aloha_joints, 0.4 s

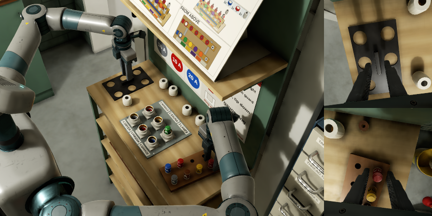R joints 94 42 -94 103 -88 88 -117, 607 -227 45, 0 0 -100, -5 -100 0, 40. L joints 93 53 -92 104 -88 90 -133, 598 323 55, 1 0 -100, -6 -100 0, 30. Torso joints 640. Base. Camera 54 -696 1202, 37 52 -77, 81 -59 -1
[1.630, 0.927, -1.597, 1.810, -1.539, 1.575, -2.320, 0.23, 1.642, 0.739, -1.644, 1.798, -1.531, 1.533, -2.034, 0.31, 0.640, 0.000, 0.000, 0.000]

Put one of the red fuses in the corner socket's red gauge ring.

[1.630, 0.927, -1.597, 1.810, -1.539, 1.575, -2.320, 0.23, 1.645, 0.737, -1.642, 1.794, -1.528, 1.537, -2.036, 0.00, 0.640, 0.000, 0.000, 0.000]
